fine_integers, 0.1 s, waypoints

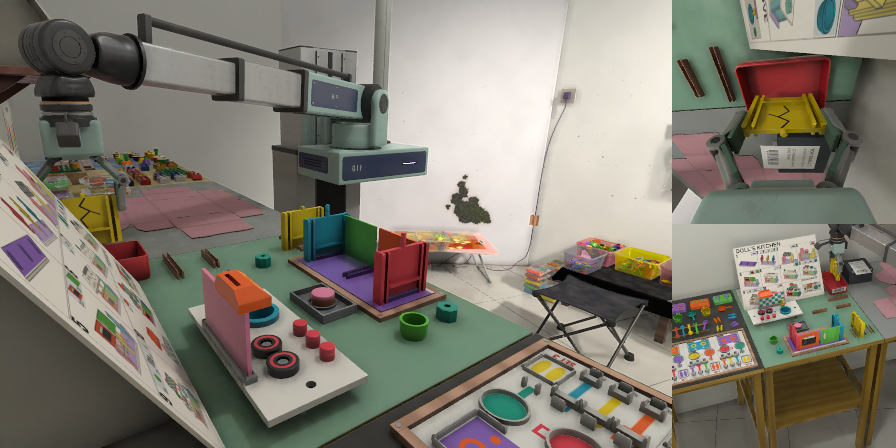R 359 -744 110, 0 0 -100, -3 -100 0, 87. Camera 1064 -766 269, -79 54 -28, 56 83 1
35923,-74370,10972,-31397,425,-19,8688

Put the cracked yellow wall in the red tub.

35947,-74400,10620,-31405,492,-15,7961
